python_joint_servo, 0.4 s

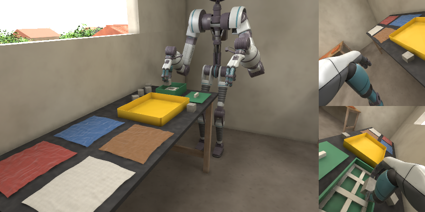R joints 9 13 -1 126 13 -90 5, 540 -226 127, -1 0 -100, 100 8 -1, 45, tips 21 25 153, 30 90 154, 6 90 154. L joints 33 25 -3 101 24 -88 8, 723 351 213, 0 0 -100, -100 0 0, 119, tips 21 13 152, 30 -130 154, 6 -130 154. Torso joints 568. Base. Camera 2142 700 565, -79 -50 -35, -53 85 -3
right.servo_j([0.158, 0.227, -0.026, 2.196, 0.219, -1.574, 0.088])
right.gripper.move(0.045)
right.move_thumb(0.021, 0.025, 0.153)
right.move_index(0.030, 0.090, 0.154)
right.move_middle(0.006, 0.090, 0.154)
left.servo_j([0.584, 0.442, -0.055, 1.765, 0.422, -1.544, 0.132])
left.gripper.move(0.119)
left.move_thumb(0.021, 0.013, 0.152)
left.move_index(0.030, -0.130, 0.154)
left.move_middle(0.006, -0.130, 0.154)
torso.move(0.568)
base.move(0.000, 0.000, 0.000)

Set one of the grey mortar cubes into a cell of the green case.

right.servo_j([0.112, 0.224, -0.035, 2.145, 0.209, -1.475, 0.083])
right.gripper.move(0.030)
right.move_thumb(0.022, 0.042, 0.150)
right.move_index(0.030, 0.078, 0.152)
right.move_middle(0.006, 0.085, 0.153)
left.servo_j([0.582, 0.442, -0.055, 1.762, 0.423, -1.542, 0.131])
